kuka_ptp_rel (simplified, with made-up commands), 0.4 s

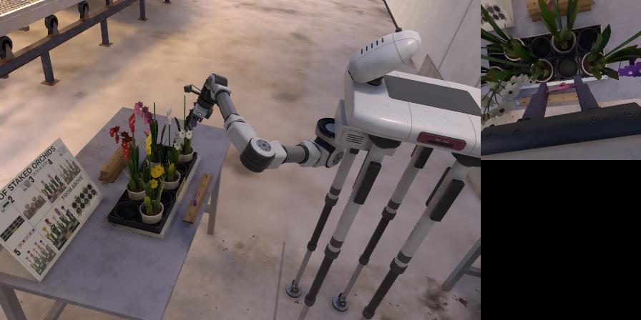R joints -51 103 75 107 95 89 -62, 791 -29 290, 41 4 -91, 8 -100 0, 44. Torso joints 678. Base. Camera 448 1187 1107, 8 -79 -61, -97 -19 13

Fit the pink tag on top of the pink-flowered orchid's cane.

PTP_REL {A1 8.36, A2 4.77, A3 -1.75, A4 -18.79, A5 -3.33, A6 2.22, A7 12.12}
GRIP(37.6)
